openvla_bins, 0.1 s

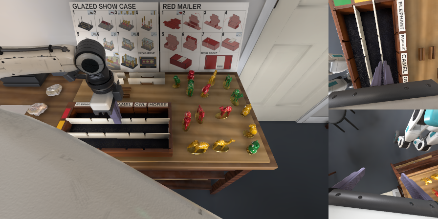R 456 179 208, 0 61 80, -89 -37 28, 128. L -168 36 559, 0 61 80, 0 -80 61, 3. Base. Head 27 53. Camera 519, 0 -61 -79

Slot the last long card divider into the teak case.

128 128 128 128 128 128 255 128 129 129 128 128 128 1 128 128 128 128 128
